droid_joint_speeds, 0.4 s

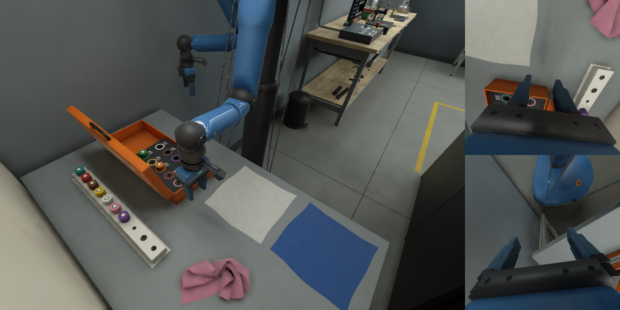R joints -3 -41 137 0 -96 3, 190 -210 132, 0 0 -100, 0 100 0, 94. L joints 38 2 104 1 -107 -102, 371 434 126, 1 -2 -100, 90 43 0, 45. Torso joints 845. Base. Camera 474 871 701, -33 -64 -69, -90 43 4

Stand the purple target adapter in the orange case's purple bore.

[-0.01, 0.00, 0.00, 0.00, 0.00, 0.01, 0.00, -0.06, 0.50, -0.68, -0.01, 0.20, 0.06, 0.52, 0.000, 0.000, 0.000, 0.000]
